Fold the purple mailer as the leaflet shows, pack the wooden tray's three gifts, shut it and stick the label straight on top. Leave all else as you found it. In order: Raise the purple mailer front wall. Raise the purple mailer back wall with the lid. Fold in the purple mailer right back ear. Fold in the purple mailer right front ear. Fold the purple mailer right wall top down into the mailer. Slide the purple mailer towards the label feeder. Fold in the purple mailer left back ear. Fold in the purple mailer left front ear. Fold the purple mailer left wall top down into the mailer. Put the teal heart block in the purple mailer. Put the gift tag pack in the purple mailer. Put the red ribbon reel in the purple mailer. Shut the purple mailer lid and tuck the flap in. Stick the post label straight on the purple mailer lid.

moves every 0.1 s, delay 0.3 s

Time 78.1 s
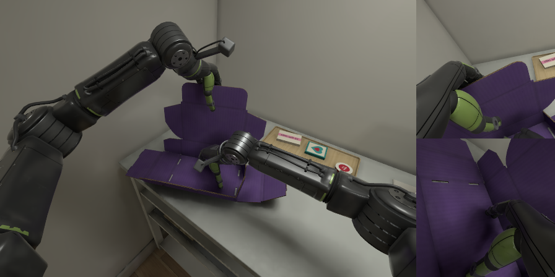C540 R502628359499600502448498585096t515487623i523606624m506609625r490540566l478539560e578578292 L505567376527596508477514404050t515489625i521425625m504424626r488423622l473412609e422559322 E517539

Rm501498501 L501508501t500495500m500506500r500505500
Rt500501500 L502511503t500495500m500500499r500505500
Rm500498501 L501510502t500495500r500505500
Rm500497501 L501509502t500495500m500498500r500502500
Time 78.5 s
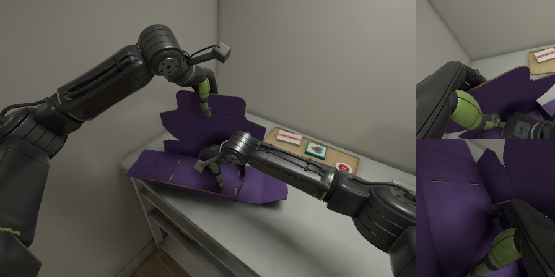C540 R502628359499600502448498585096t515487623i523606624m506609625r490540566l478539560e578577293 L504568369527596508477514404040t515484625i521428625m504430626r488430622l473412609e419559321 E517539

L501509502t500494500r500500499
Rm501497502 L502509502t500494500r500499500
Rt500502501m501496502 L502506502t500494500
L502502502t499495500
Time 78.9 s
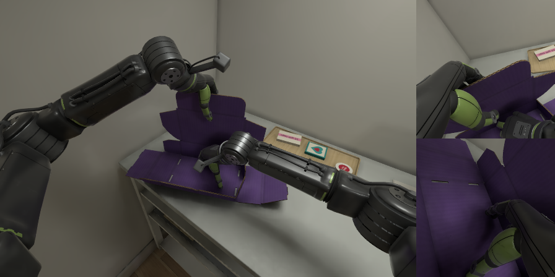C540 R502628359499600502448498585096t515487623i523606624m506608625r490540566l478539560e578577293 L504573370527596508477514404035t515478625i521426625m504430625r488434622l473412609e418562321 E517539

L501500503t499495500
Rt500502500m501495501 L501499503t500495500
L502499502t500495500
Rm500494501 L502499502t500495500
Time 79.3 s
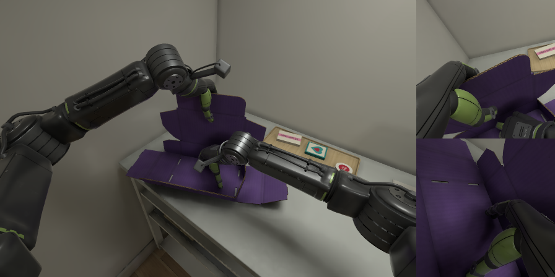C540 R502628359499600502448497585096t515487623i523606624m506608625r490540566l478539560e578577293 L504575371527596508477514404028t515471625i521426625m504430625r488433622l473412609e419562321 E517539

Rt500503501m500494502 L501499502t500495500
Rm500493502 L501499502t500495500
L501499502t500495500
Lt500495500
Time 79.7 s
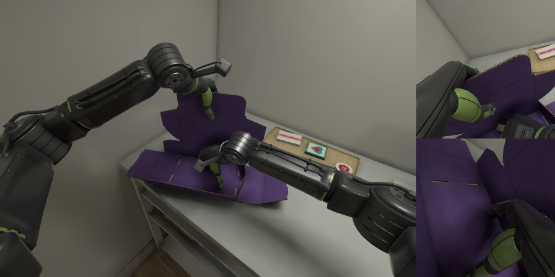C540 R502628359499600502448498585096t515487622i523606624m506608625r490540566l478539560e578577293 L505575373526596508477514404022t515465625i521426625m504430625r488433622l473412609e419562321 E517539

Rm500492502 Lt500495498i500504499m500503499r500501499l500501500
Rt500504501 Lt501485494i500510499m500506499r500503499
Lt503476488i500515497m500509498r500504499l500502500
Rm501491502 Lt504473484i500516495m500509497l500503501
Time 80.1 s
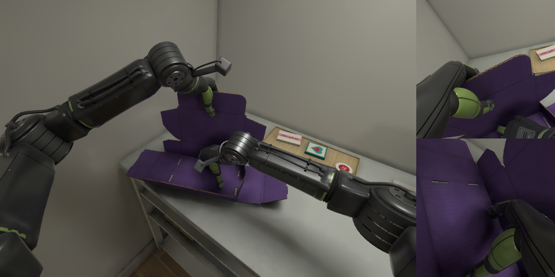C540 R502628359499600502448497585096t515487622i523606624m506608625r490540566l478539560e578577293 L505575373527596508477514404016t515459625i521426625m504430625r488433622l473412609e420562321 E517539

Lt503478486i500512496r500504499
Lt503478487i499512496m500508497
Rt500505501m500490502 L501498501l500499500
L502498502
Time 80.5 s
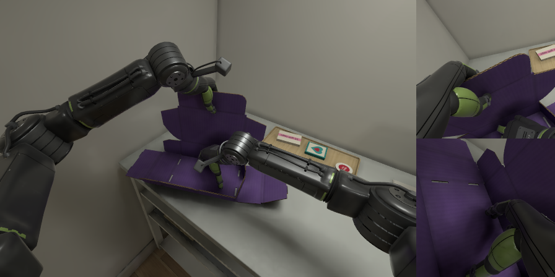C540 R502628359499600502448497585096t515487622i523606624m506608625r490540566l478539560e578577293 L505575373526596507476514404000t516448620i521436624m504435624r488435621l473416610e420562321 E517539

L501498502
Rm500489502 Lm501507498
hold
Rt501504500
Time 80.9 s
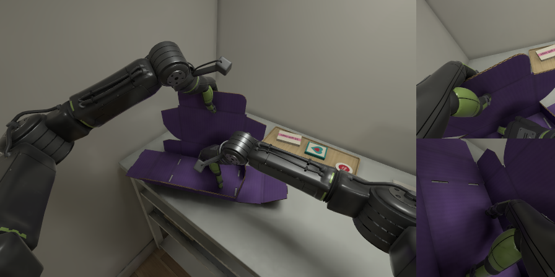C540 R502628359499600502448498585096t515489623i523606624m506608625r490540566l478539560e578577293 L505575374526596507476514404000t516448621i520436624m504436624r487436621l472415610e420562321 E517539

Rm501488502
L501502499
L501506499
Rt500502501m500489502 L500509499
L501509499
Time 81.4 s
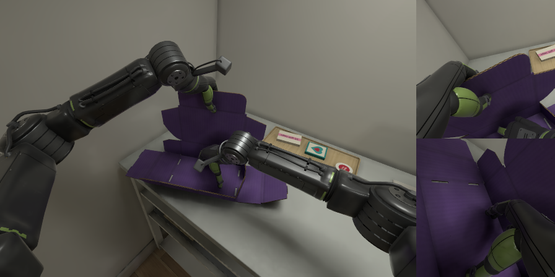C540 R502628359499600502448498585096t516490622i523606624m507607625r490540566l478539560e578577293 L505575374527596508476514404000t516448621i520436624m504436625r487436621l472415610e420562321 E517539

Rm500490502 L501508499
hold
hold
R504486495m501492502
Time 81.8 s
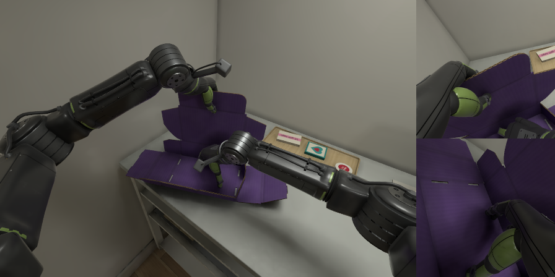C540 R502628360499600502448498585096t515490623i523606624m506605625r490540566l478539560e578577293 L505575375527596509476515404000t516448620i520436624m504436624r487436621l472415610e420563322 E517539

R505465493 L501507499
R506450494499501501500t500498500m500502500
R510451492499503502500t500497500m499508498
R522460488498508505500t500497500m499508498e526482493 L500506498
R535470483497514509500
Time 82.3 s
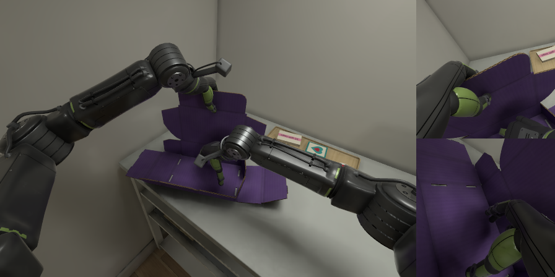C540 R504618358499600501448499585095t515492623i523606624m507597627r490540566l478539560e581571293 L505575375527596509476515404000t516448620i520436624m504436624r487436621l472415610e420563321 E517539

R542478480496517511500
R544482480496518512500
R544485479496519513500 Lt503479488i500511497l501499500
R543486479496519513500
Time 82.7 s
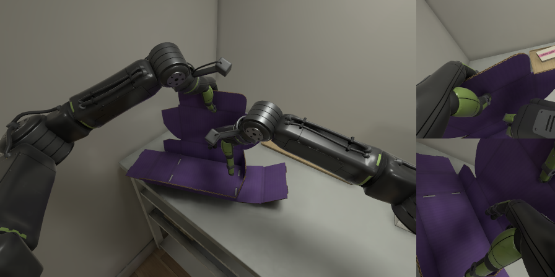C540 R515602352489599498462497592096t515488623i523606624m506606625r490540566l478539560e596566287 L505575374527596509476515404000t516448620i520436624m504436624r487436621l472415610e420563321 E517539

R541489480497519512500e535503467
R538495481499519511500e531505466
R534500481501519511500e527508465
R532505481501520511500
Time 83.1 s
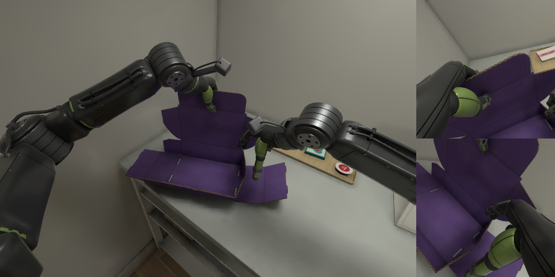C540 R533596344470595499491498600096t515488623i523606624m506606625r490540566l478539560e613569274 L505575375527596509476515404000t516448621i521436624m504436625r487436621l473413610e420563321 E517539

R530507482502520510500 Ll500499500
R529508483502520509500
R528509483502520510500
R527513483502519510500 Ll500499500
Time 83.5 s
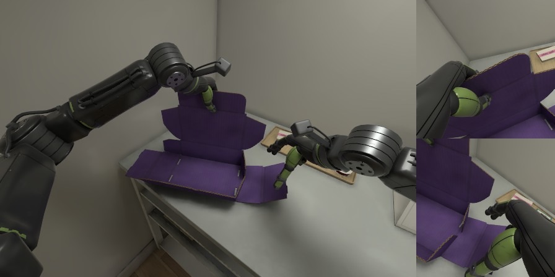C540 R548596336456589511521498598096t515488623i523606624m506606625r490540566l478539560e624573258 L505575375527596509476515404000t516448621i521436624m504436625r487436621l473413610e420563321 E517539

R520524486502516508500
R512535491502513506500
R502543496501507503500e497519488
R495544500500502501500e494518497
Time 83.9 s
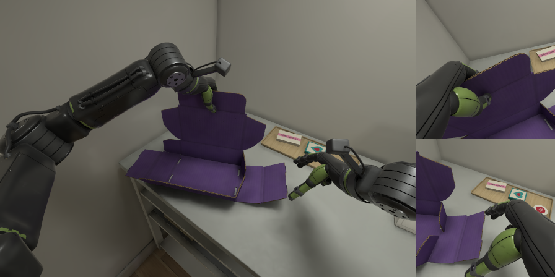C540 R560601330449581528549500587096t515488623i523606624m506606625r490540566l478539560e629578244 L505575375527596508476515404000t516448621i521436624m504436625r487436621l473412610e420563321 E517539

R495528501
R498509500
hold
Lt502480489l500499500
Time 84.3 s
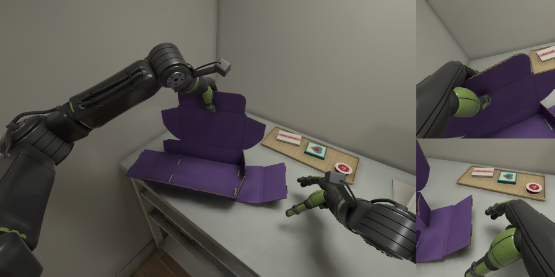C540 R560619329448579534557502582096t515488623i523606624m506606625r490540566l478539560e628585240 L505575375527596509476515404000t516448621i521436624m504436624r487436621l473412610e420563322 E517539

hold
hold
R500499500
R501499501
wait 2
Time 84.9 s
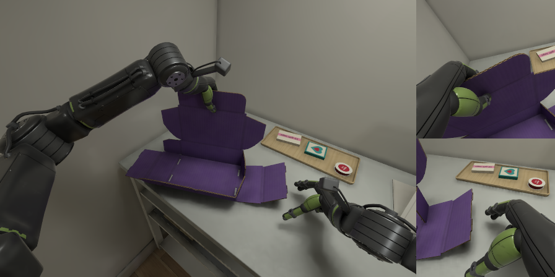C540 R560620329449579534557502582096t515488623i523606624m506606625r490540566l478539560e628585240 L505575375527596509476515404000t516448621i521436624m504436625r487436621l472411609e420563321 E517539

hold
L500507497
L500507495
L499507493
L499507492
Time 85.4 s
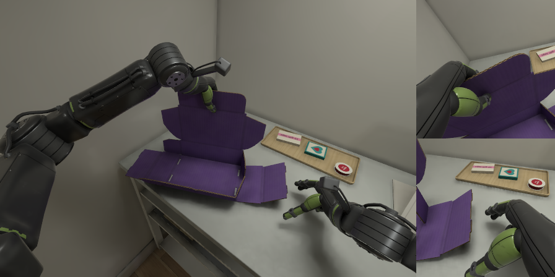C540 R560620330449579534557502582096t515488623i523606624m506606625r490540566l478539560e628585240 L505575374527596509477515404000t516448621i521436624m504436625r487436621l472411609e420563321 E517539

L499507493m500508497l501500500
hold
hold
hold
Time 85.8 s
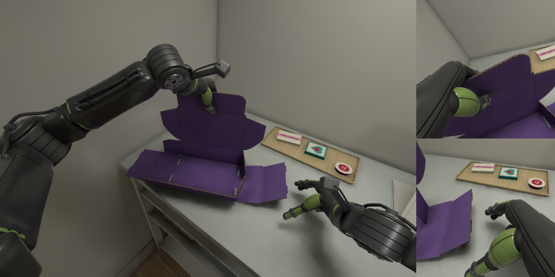C540 R560620330449579534557502582096t515488623i523606624m506606625r490540566l478539560e628585240 L504575372527596509477515404000t516448621i521436624m504436625r487436621l472411609e418563321 E517539

R487503502
R474507505500501500500
R468507507
R469503507500501500500 L500508499
R472494502504502496500
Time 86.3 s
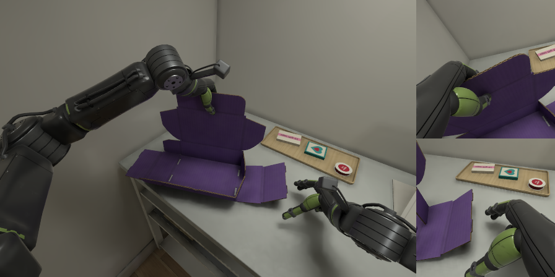C540 R557621330449579534557502582096t515488623i523606624m506606625r490540566l478539560e625589245 L504575372527596509477515404000t515448621i521436624m504436625r487436621l473411609e418563321 E517539

R476485497509503490500e482510523
R475481496512503488500e479509525
R474482499512503488500i501500500e475510527
R472484501512504488500e469511529
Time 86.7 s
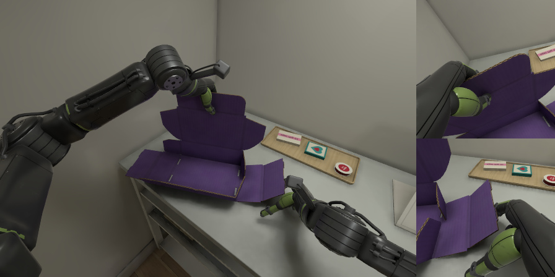C540 R544621332453579539559496581096t515488623i523606624m506606625r490540566l478539560e616595255 L504575372527596509477516404000t515448621i521436624m504436625r487436621l473411609e418563321 E517539

R470486502511505489500e464510531
R468489504509503489500
R469491506507501490500i501499500
R480494511504500493500
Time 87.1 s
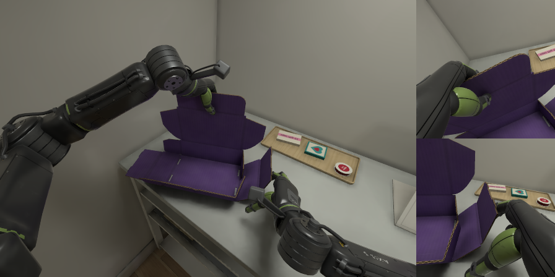C540 R533613332470578555560470574096t515488623i524607624m506606625r490540566l478539560e603600267 L504575372527596509477516404000t515448621i521436624m504436625r487436621l473411609e418563321 E517539

R492498516i501497501
R499499518500499498500i500496501e498493507
R500499518499498497500i500495502e500491507
R498499517498495496500i500494502e502490506
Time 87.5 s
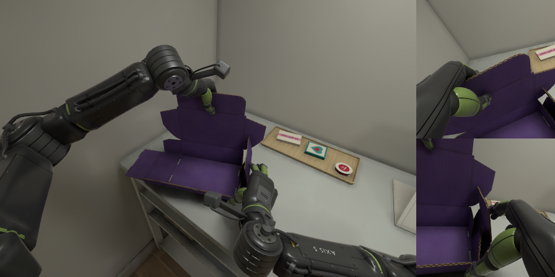C540 R523610336481575563557457569096t515488623i524606624m506606625r490540566l478539560e592600275 L504575372527596509476516404000t516448621i521436624m504436625r487436621l473411609e419563321 E517539

R496500515496492495500i500494502
R495500511494490493500
R493500508492490491500i500497501 Ll500499500
R492500506491493488500t501502501
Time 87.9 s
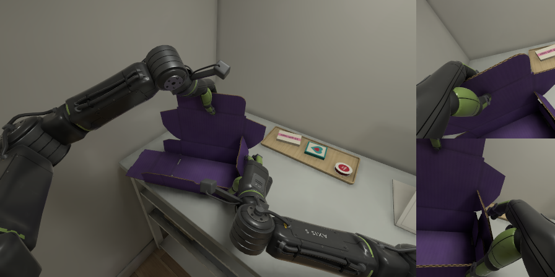C540 R522610344482578560551455573096t515487623i523601626m506606625r490540566l478539560e593596278 L504575372527596509477516404000t516448621i521436624m504436625r487436621l473411609e418563321 E517539

R490501505490495486500t501503501i501499500
R490502505489497486500e483483518
R490503504489498487500t502504502i502500500
R491505504488498488500i502499500
